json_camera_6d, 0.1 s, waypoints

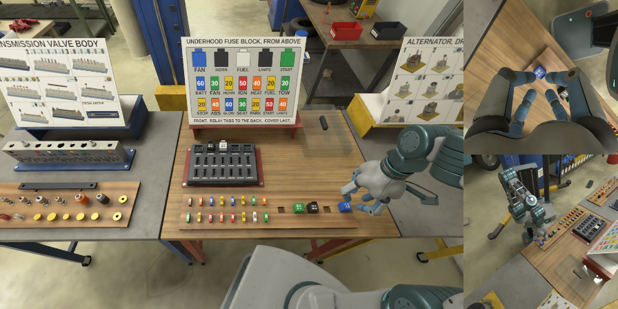R 377 129 595, 0 58 81, -100 1 -1, 33, tips 0 -26 158, 25 0 157, 0 26 157, -25 0 158. Base. Head 29 54. Camera 676, 0 -58 -81
{"arm": {"position": [0.377, 0.129, 0.595], "rotation": [0.015, 0.813, -0.582, -1.000, 0.010, -0.012], "gripper": 0.033, "thumb": [0.000, -0.026, 0.158], "index": [0.025, 0.000, 0.157], "middle": [0.000, 0.026, 0.157], "ring": [-0.025, 0.000, 0.158]}, "base": [0.000, 0.000, 0.000], "head": [0.505, 0.950]}

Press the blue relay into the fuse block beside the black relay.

{"arm": {"position": [0.377, 0.131, 0.598], "rotation": [0.013, 0.815, -0.579, -1.000, 0.008, -0.010], "gripper": 0.033, "thumb": [0.000, -0.025, 0.157], "index": [0.025, 0.000, 0.157], "middle": [0.000, 0.026, 0.158], "ring": [-0.026, 0.000, 0.158]}, "base": [0.000, 0.000, 0.000], "head": [0.505, 0.950]}
